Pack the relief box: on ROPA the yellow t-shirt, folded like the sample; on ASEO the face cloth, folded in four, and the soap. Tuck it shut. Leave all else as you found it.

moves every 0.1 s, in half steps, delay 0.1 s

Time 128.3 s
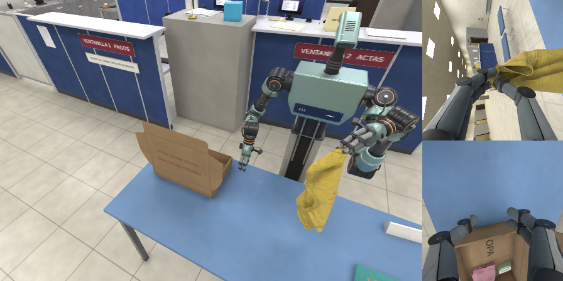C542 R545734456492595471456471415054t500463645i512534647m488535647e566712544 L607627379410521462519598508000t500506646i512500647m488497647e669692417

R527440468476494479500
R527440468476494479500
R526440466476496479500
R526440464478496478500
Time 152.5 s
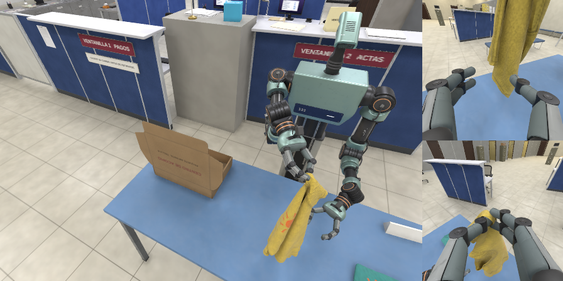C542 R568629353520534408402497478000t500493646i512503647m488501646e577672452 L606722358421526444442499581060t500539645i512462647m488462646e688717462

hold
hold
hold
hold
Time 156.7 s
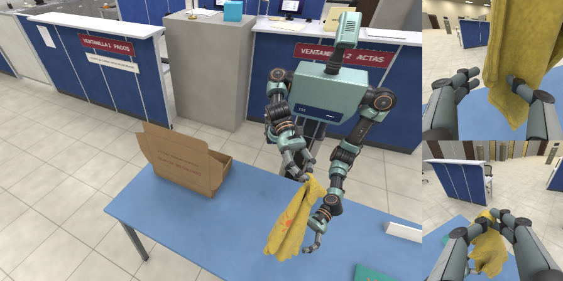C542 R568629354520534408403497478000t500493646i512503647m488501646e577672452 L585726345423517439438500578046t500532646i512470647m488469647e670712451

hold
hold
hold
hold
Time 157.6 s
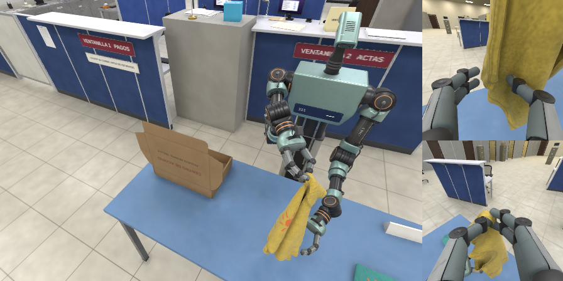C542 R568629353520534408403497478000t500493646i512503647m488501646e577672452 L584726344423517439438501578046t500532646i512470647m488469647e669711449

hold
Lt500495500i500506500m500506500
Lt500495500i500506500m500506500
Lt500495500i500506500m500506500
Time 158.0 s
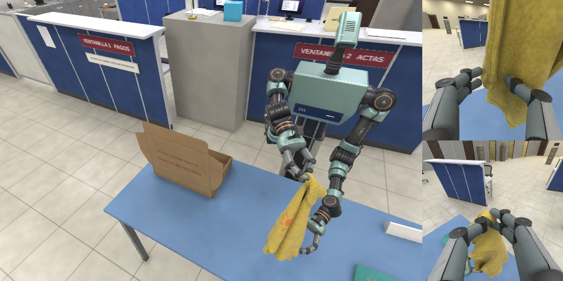C542 R568629354520534408403497478000t500493646i512503647m488501646e577672452 L584726344423517439438501578035t500527646i512476647m488474647e669711449

Lt500495500i500506500m500506500
Lt500495500i500506500m500506500
Lt500495500i500506500m500506500
Lt500495500i500506500m500506500
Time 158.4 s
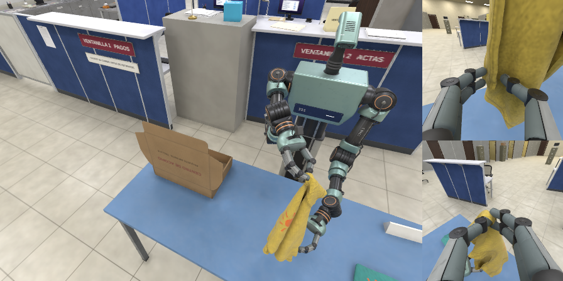C542 R568629354520534408403497478000t500493646i512503647m488501646e577672452 L584726344423517439438501578022t500521646i512482647m488481647e669711449

Lt500495500i500506500m500506500
Lt500495500i500506500m500506500
Lt500495500i500506500m500506500
Lt500495500i500507500m500506500
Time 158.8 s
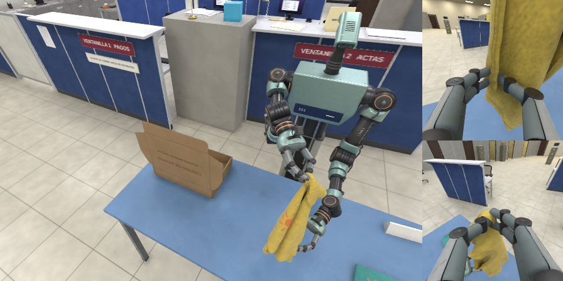C542 R568629354520534408403497478000t500493646i512503647m488501646e577672452 L584726344423517439438501578010t500515646i512489647m488488647e669711449

Lt500495500i500507500m500506500
Lt500495500i500507499m500506499
Lt500495500i500506499m500506499
Lt500494500m500506500
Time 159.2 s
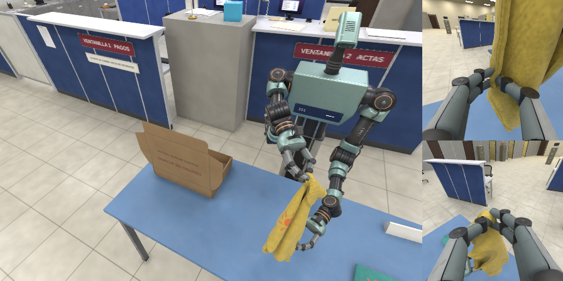C542 R568629354520534408403497478000t500493646i512503647m488501646e577672452 L584726344423517439438501578000t500511646i512495648m488494647e669711449

Lt500495499m500506500
Lt500488494i500511495m500508496
Lt500476487i500521490m500518490
Lt500466478i500528483m500525484
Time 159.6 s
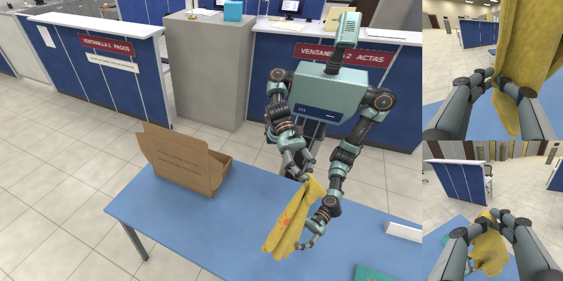C542 R568629354520534408403497478000t500493646i512503647m488501646e577672452 L584726344423517439438501578000t500510647i512496648m488497647e669711449

Lt500466478i500529483m500525485
hold
hold
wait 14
R495498510502498506500 L515486499496504495500
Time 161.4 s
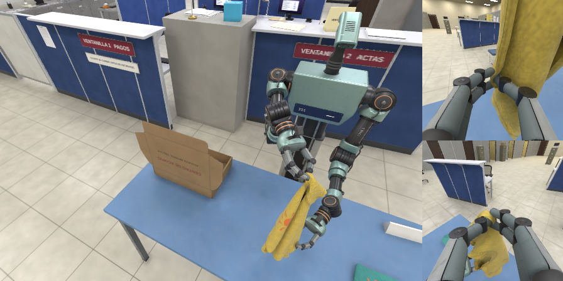C542 R568629354520534408403497478000t500493646i512503647m488501646e577672452 L584726344423517439438500578000t500508646i512496648m488499646e669711449

R489498517501496510500 L530476496492508490500
R486498520500494513500 L537470496492508488500
R486500522501494515500 L537470496492508488500
R486500520501494515500 L537468496489508487500
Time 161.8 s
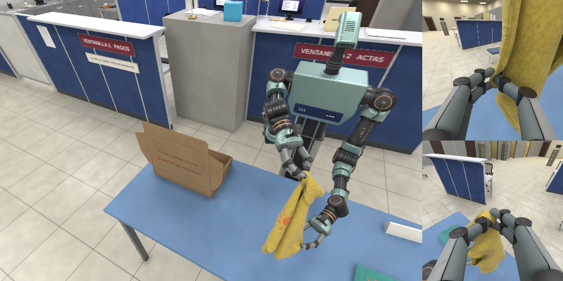C542 R566629356520536409403491475000t500493646i512503647m488501646e574672452 L588723343422520441441507581000t500508646i512496648m488499646e673712448

R486500520501494515500 L536468494489508487500
R486502520500496513500i500473484 L534468495491508486500
R486502520500496513500 L532466495492510488500
R486504520501494515500 L533466497492510488500
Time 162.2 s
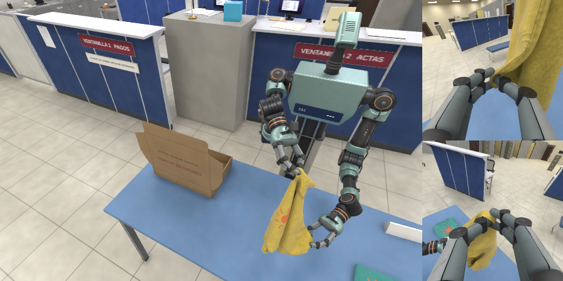C542 R563630360520538410406482472000t500493646i512503647m488501646e571673453 L596717342420523444447518583000t500508646i512496648m488499646e679712445

R486502520501494515500 L533466497490508489500
R486504522503494514500 L531464498489508487500
R488504521501494515500 L529464498491508486500
R486504522501494515500 L529464498491508486500
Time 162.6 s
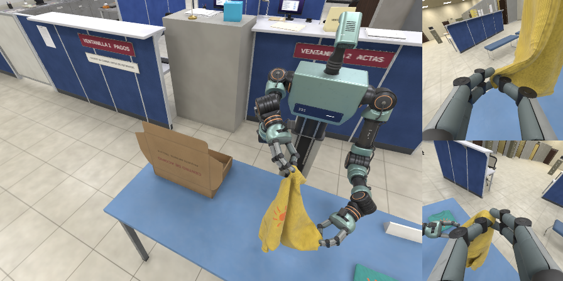C542 R560631363520541411410472467000t500493646i512503647m488501646e568673455 L603710341419527448455529585000t500508646i512496648m488499646e685712441

R486506520501494515500 L529466498492508488500
R486506520501494515500 L527462499490510489500
R488506519501494515500 L525462500489510487500
R488506521500494513500 L524462502491508486500
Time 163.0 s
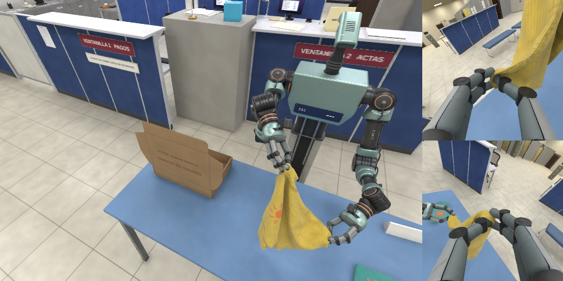C542 R556633367519544412415463463000t500493646i512503647m488501646e565675456 L609703340419532451464538585000t500508646i512496648m488499646e691710436

R486506522500496513500 L524460502492508488500
R486510522502496512500 L522458503492508488500
R488510521502494512500 L522458503492508488500
R488512521500494513500 L522460503492506488500
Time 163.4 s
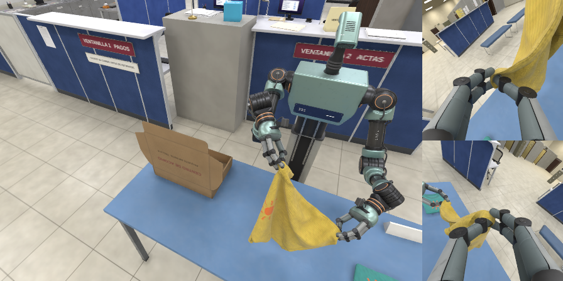C542 R554635371518546413420456460000t500493646i512502647m488501646e562676458 L614695340419536454473547584000t500508646i512496648m488499646e695708431

R486514522500494513500 L522458503492508488500
R488516519500496513500 L522458503492508490500
R488516519500496513500 L520454504492508490500
R488518521500494513500 L520456504492508488500
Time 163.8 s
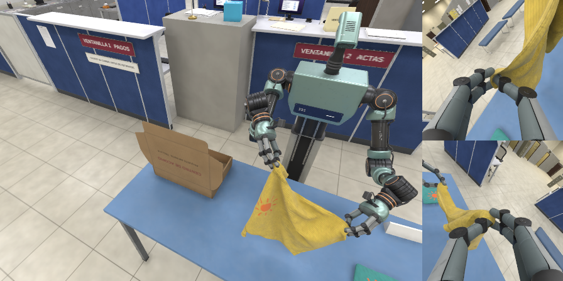C542 R551639374517548414426449457000t500493646i512502647m488501646e560679461 L618687340420540456482553583000t500508646i512496648m488499646e700704426

R488518521502494512500 L518458502492506488500
R488520519502496512500 L518456502492506490500
R489520518500496513500 L518454504492508490500
R490522520500494513500 L516454505492508488500
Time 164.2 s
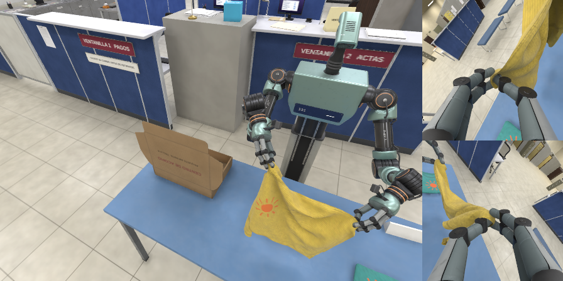C542 R548643378516550415432443454000t500494646i512502647m488501646e557682464 L622678341421544458490559580000t500508646i512496648m488499646e702700420

R490522520500494513500 L516456505492508488500
R490524520501496510500 L515456506492506490500
R489524518501496510500 L515454506492506490500
R489524518500496513500 L513452508492508490500
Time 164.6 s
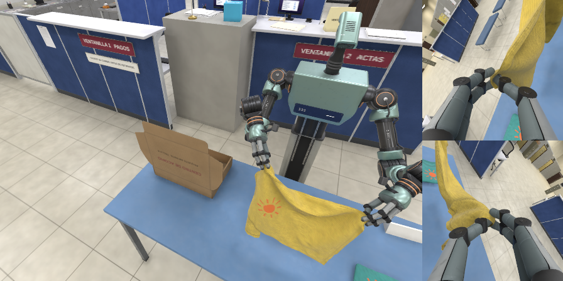C542 R546648382514552416439437451000t500494646i512502647m488501646e556686468 L626669341423549459500564577000t500508646i512496648m488499646e704694414

R489526518500496513500 L511454509492508490500
R492526520501494510500 L511454507492506490500
R491524518501494510500 L511458507492506490500
R494514513 L506472504496504493500
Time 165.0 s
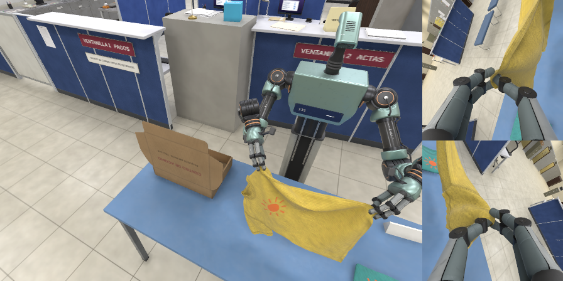C542 R544654385513554417447433449000t500494646i512502647m488501646e554690473 L629660342424552460509568573000t500508646i512496648m488499646e703689409

hold
hold
hold
hold
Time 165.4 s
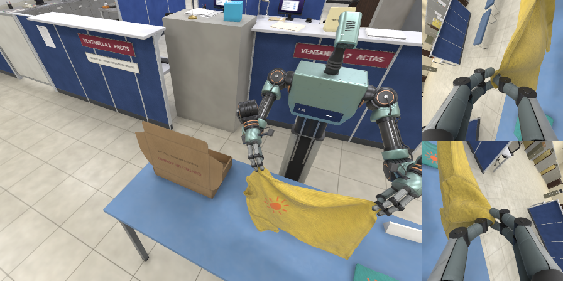C542 R543657386512554417449432448000t500494646i512502647m488501646e554691475 L629657342425554461512569571000t500508646i512496648m488499646e702686407

L501496504
hold
hold
hold
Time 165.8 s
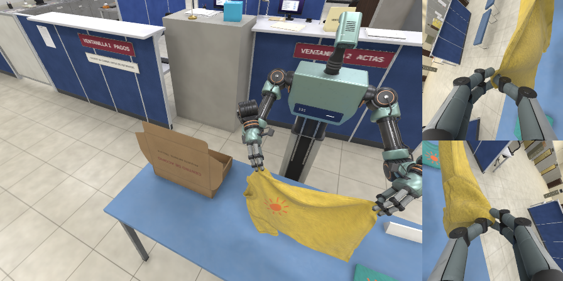C542 R543657386512554417449432448000t500494646i512502647m488501646e554691475 L629657342425554461512569571000t500508646i512496648m488499646e702686407

hold
hold
hold
hold
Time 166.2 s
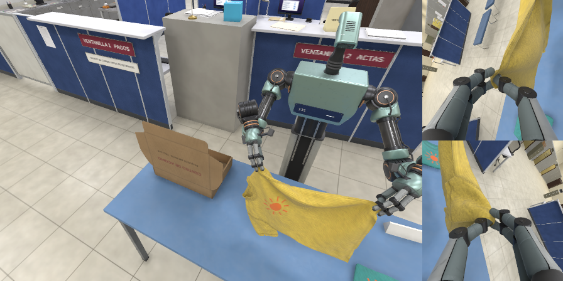C542 R543657386512554417449432448000t500494646i512502647m488501646e554691475 L629657342425554461512569571000t500508646i512496648m488499646e702686407

hold
hold
hold
hold
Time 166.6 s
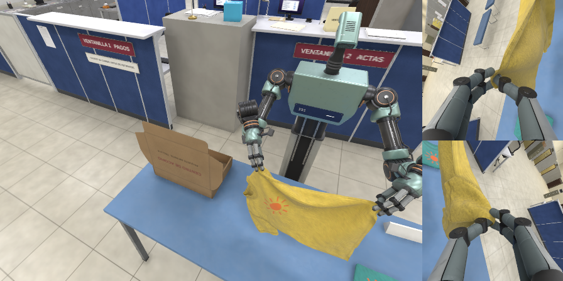C542 R543657386512554417449432448000t500494646i512502647m488501646e554691475 L629657342425554461512569571000t500508646i512496648m488499646e702686407

hold
hold
hold
hold
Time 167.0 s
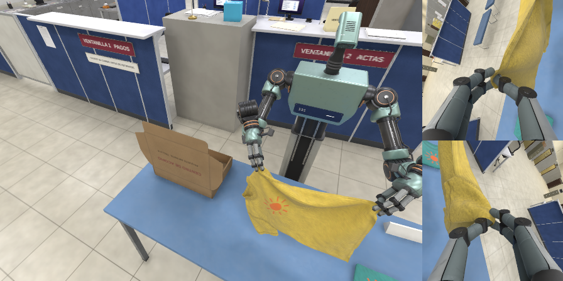C542 R543657386512554417449432448000t500494646i512502647m488501646e554691475 L629657342425554461512569571000t500508646i512496648m488499646e702686407

hold
hold
hold
hold
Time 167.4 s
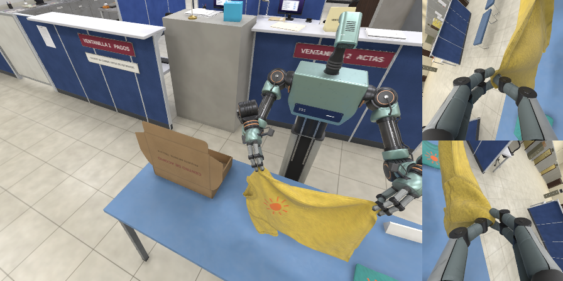C542 R543657386512554417449432448000t500494646i512502647m488501646e554691475 L629657342425554461512569571000t500508646i512496648m488499646e702686407

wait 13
R498498505 L503498503
R496498506498500501500 L504498501
R496498506 L504498501
R496498506 L504498501
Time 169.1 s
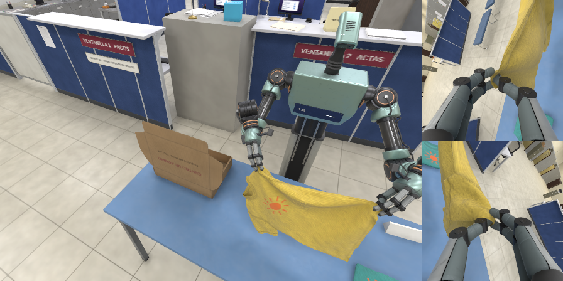C542 R542657386512554417449431448000t500494646i512502647m488501646e553691475 L630657342425554461512569571000t500508646i512496648m488499646e703686407

R496498506 L504498501
R496498506499500503500 L506498500
hold
hold
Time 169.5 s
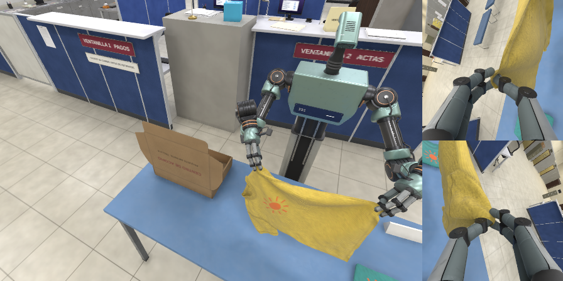C542 R541657387512554416450431448000t500494646i512502647m488501646e552691476 L631657341425554461512569571000t500508646i512496648m488499646e704686407

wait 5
L500496506
hold
hold
hold
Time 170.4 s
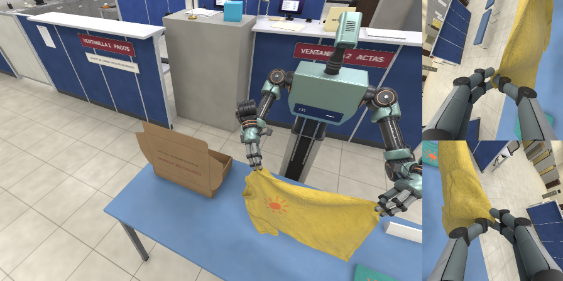C542 R542657387512554416450430449000t500494646i512502647m488501646e552691476 L631657342425554461512569571000t500508646i512496648m488499646e704686407

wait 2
B500501499
B498507493
B496516485
B493526475
B490535467
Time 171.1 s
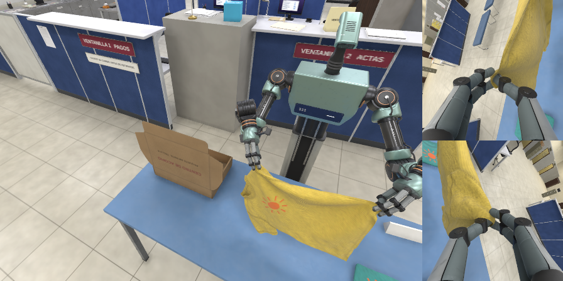C542 R541657389510553416448431450000t500494646i512502647m488501646e554691478 L629656342425554462514569571000t500508646i512496648m488499646e705686405

B488544458
B487551452
R504498500500502500500 B486556446
B485561441
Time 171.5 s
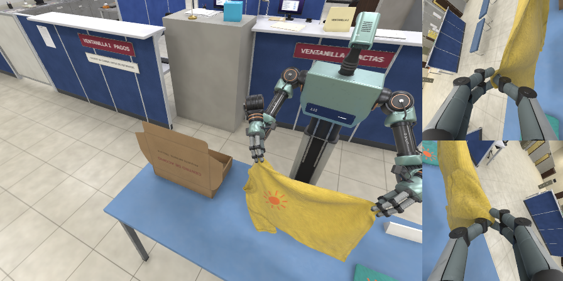C542 R546656398500553415443430456000t500494646i512502647m488501646e569691485 L628656341421554471522569569000t500508646i512496648m488499646e710686395

B484565437
B484567436
L504498499 B484568435
B484569434
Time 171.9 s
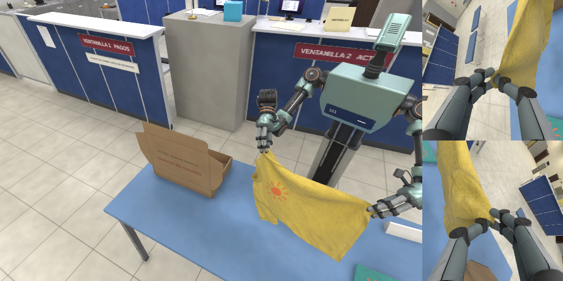C542 R554657411484553417436431467000t500494646i512502647m488501646e592692493 L624656340417554486534569564000t500508646i512496648m488499646e714686379

B484566437
B484562440
B486556446
R499498504 B487549452
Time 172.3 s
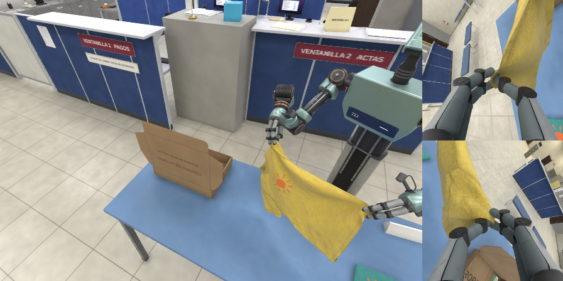C542 R565657423469553421431431480000t500494646i512502647m488501646e617692496 L620657340416554502545569556000t500508646i512496648m488499646e716686361

B489544458
B490536465
Rt500531479 B493526474
B495516484
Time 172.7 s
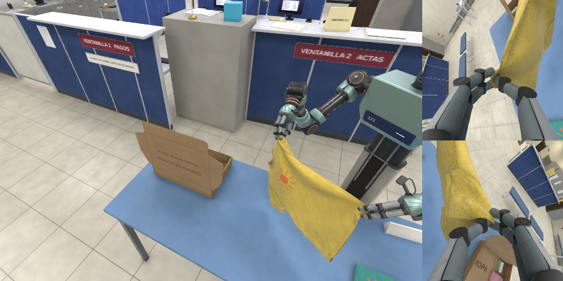C542 R573657430459554426429431489000t500494646i512503647m488501645e634691495 L617657340417554513552569550000t500508646i512496648m488499646e715686349

B498507493
hold
hold
hold
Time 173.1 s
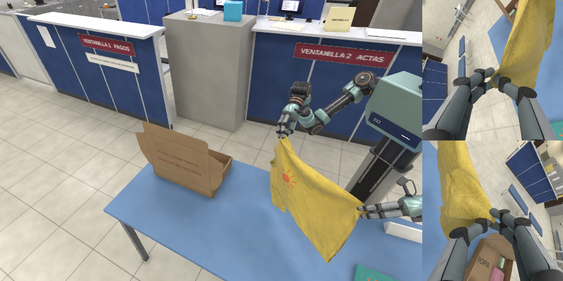C542 R575656431457553427429431491000t500494646i512503647m488501645e638692495 L617657340417554516554569549000t500508646i512496648m488499646e714686347

hold
hold
hold
E493513
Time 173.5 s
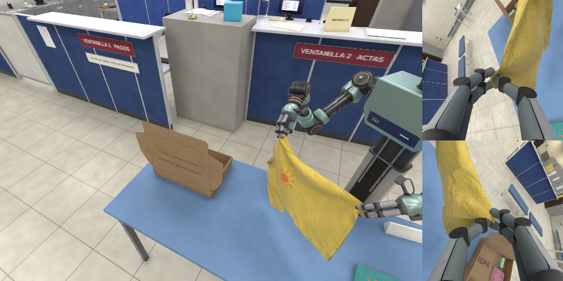C542 R575657431457553427429431491000t500494646i512503647m488501645e638692495 L617657341417554515554569549000t500508646i512496648m488499646e714686346

E480535
E469555
E468556
E478539
